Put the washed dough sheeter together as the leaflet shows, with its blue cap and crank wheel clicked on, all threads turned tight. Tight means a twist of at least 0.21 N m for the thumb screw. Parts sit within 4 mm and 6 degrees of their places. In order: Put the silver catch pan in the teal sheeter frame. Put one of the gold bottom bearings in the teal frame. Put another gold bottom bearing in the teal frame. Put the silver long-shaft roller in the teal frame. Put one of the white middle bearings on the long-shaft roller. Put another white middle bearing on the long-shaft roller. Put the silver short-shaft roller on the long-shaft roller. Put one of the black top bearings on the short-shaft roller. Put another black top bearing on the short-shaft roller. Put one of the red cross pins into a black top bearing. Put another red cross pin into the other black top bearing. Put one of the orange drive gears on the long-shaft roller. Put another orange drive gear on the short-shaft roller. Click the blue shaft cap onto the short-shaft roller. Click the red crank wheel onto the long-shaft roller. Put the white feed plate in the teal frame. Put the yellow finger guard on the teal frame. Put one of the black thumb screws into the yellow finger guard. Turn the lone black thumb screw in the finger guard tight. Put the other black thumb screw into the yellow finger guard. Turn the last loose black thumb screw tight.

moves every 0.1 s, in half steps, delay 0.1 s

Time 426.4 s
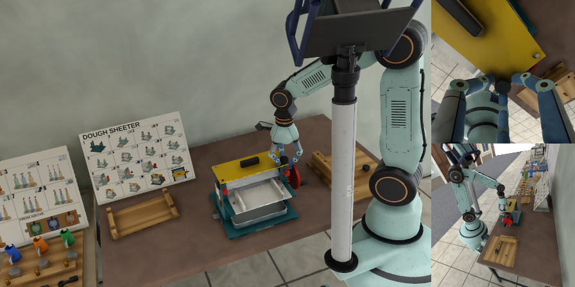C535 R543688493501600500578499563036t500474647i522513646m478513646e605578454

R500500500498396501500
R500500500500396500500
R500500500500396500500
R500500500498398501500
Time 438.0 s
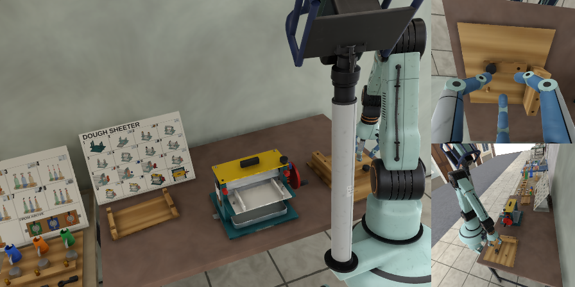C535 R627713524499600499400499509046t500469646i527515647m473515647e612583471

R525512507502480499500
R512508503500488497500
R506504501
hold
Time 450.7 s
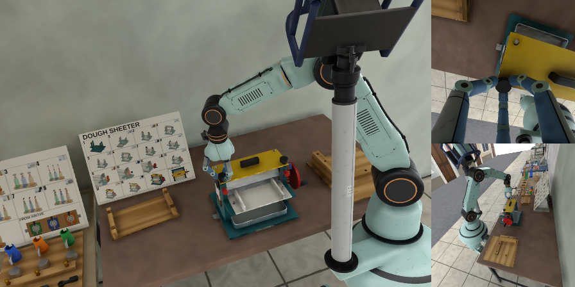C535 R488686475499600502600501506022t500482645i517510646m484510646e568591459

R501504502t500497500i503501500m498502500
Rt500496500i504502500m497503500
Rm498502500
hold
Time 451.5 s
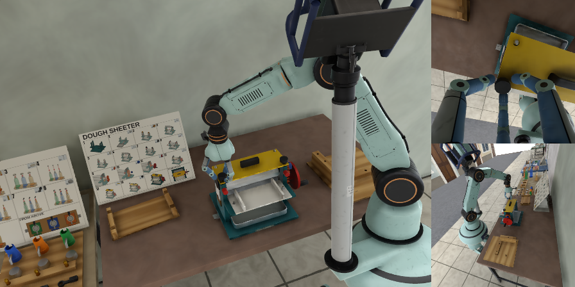C535 R489687475499600501599501512035t500475646i522513646m479513646e568591459

R500500500502402499500
R500500500502398499500t500499500
R499500498500398500500m499500500
R500500500500398500500
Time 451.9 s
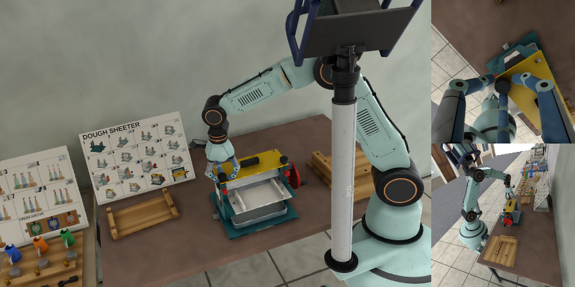C535 R488687475499600501566500575036t500474646i523513646m478514646e568591459

R500500500502396499500
R500500500502398499500t500500501
R500500500502398499500
R500500500502398499500
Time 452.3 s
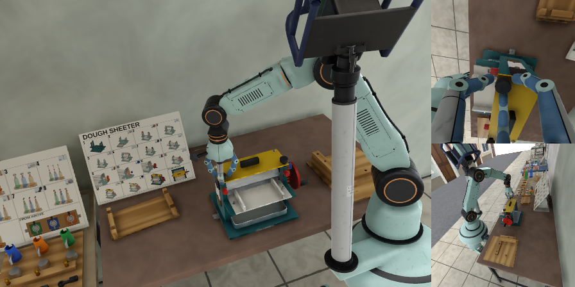C535 R488687475499600501495499600037t500473646i523513646m477513646e568591459

R500500500502396499500
R500500500499398498500
R500500500499398498500
R500500500502396499500
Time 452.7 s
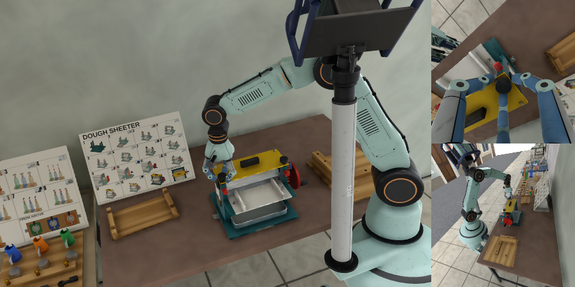C535 R489687475499600501426499568037t500474647i523513646m477513646e568591459

R500500500502396499500
R500500500502398499500
R500500500500398500500
R500500500500398500500
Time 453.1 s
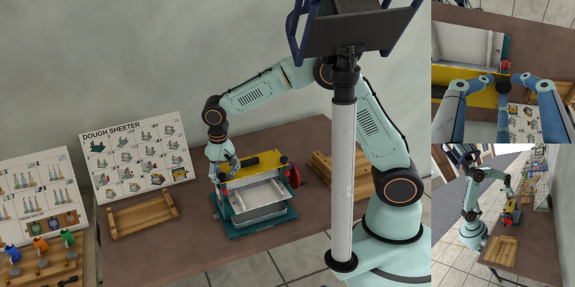C535 R488687475499600501400499496037t500474647i523513646m477513646e568591459

R500500500502398499500
R500500500502398499500
R500500500502398499500
R500500500502398499500
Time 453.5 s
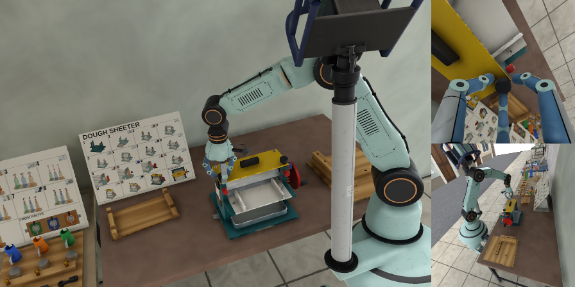C535 R488687475499600501432500427037t500474647i523513646m477513646e568591459

R500500500502396499500
R500500500500396500500
R500500500500398500500
R500500500502398499500
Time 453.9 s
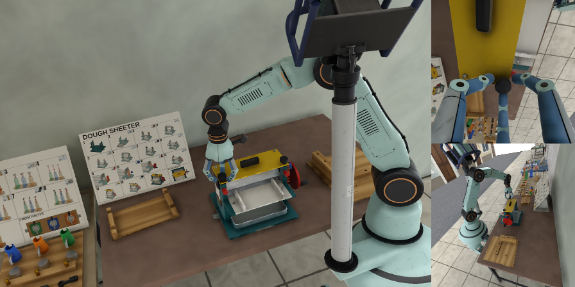C535 R488687475499600501503501400037t500474647i523513646m477513646e568591459

R500500500502398499500
R500500500502398499500
R500500500500396500500
R500500500500404500500
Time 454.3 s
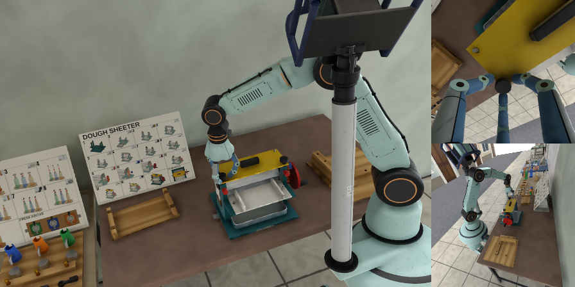C535 R488687475499600501571502430037t500474647i523513646m477513646e568591459

R500498500500440500500
hold
hold
R500500500500500500500
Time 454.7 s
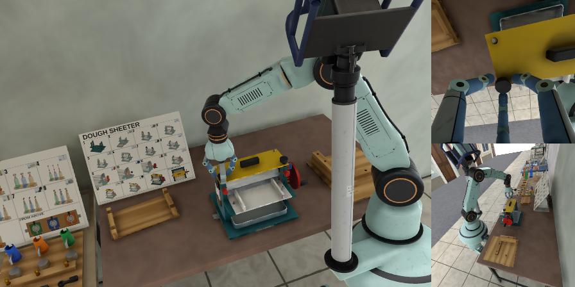C535 R488687475499600501592501460037t500474647i523513646m477513646e568591459

hold
Rt500506500i496498500m503498500
hold
Rt500506500i496498500m503498500
Rt500504500i496497500m504498500
Rt500500499
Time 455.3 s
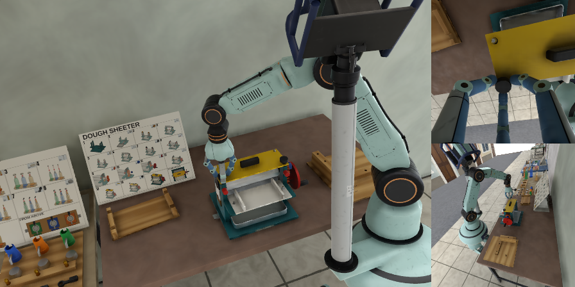C535 R488687475499600501592501460029t500479647i519511647m480512646e568591459

Rt500500499i500499500m504498500
Rt500506497i495497497m504498498
R500502500t500515494i485492492m512493493
Rt500517493i482490490m516491491
Rm515491492
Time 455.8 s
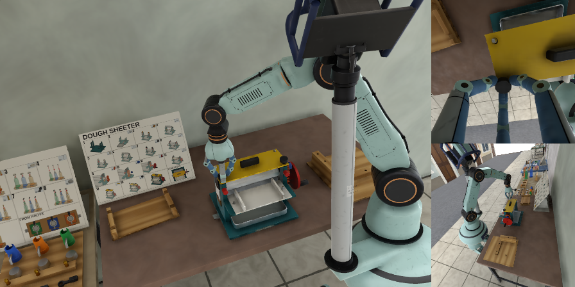C535 R488687475499600501592501460024t500481646i517510646m483510646e568591459

R502500499500508500500
R502500499500544500500t500516493i481488489m517489490
R502500499500580500500t500518492i479487488m519488489
R502500499500598500500t500520490i477486486m521487487
